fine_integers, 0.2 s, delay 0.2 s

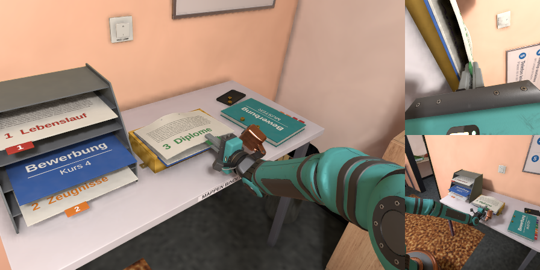R 799 -411 88, 100 -10 0, 0 0 100, 3. Base. Camera 270 199 641, 56 -61 -56, -70 -71 8
79851,-41125,8770,12536,11321,11436,347,0,0,0

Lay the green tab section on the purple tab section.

79637,-41044,8648,12540,11316,11438,28,2,-2,-1
